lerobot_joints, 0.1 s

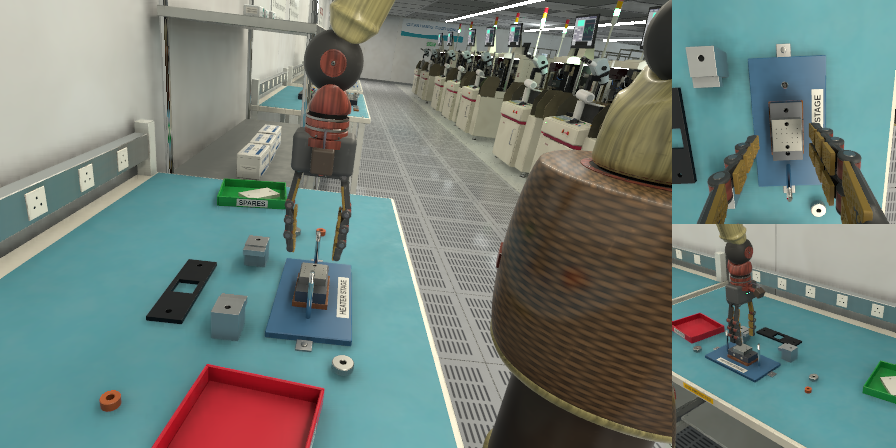R joints -21 18 44 96 -1 22 -89, 484 177 956, 1 -1 -100, -93 -37 -1, 62. Torso joints 388. Camera 228 767 1257, 33 -86 -38, -91 -39 11
{"j1.pos": -21.4, "j2.pos": 17.7, "j3.pos": 44.2, "j4.pos": 95.7, "j5.pos": -1.5, "j6.pos": 21.9, "j7.pos": -88.8, "grip.pos": 47, "t1.pos": 388.1}

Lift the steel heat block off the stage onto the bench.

{"j1.pos": -21.7, "j2.pos": 19.0, "j3.pos": 45.0, "j4.pos": 95.2, "j5.pos": -0.7, "j6.pos": 20.2, "j7.pos": -89.2, "grip.pos": 47, "t1.pos": 388.1}
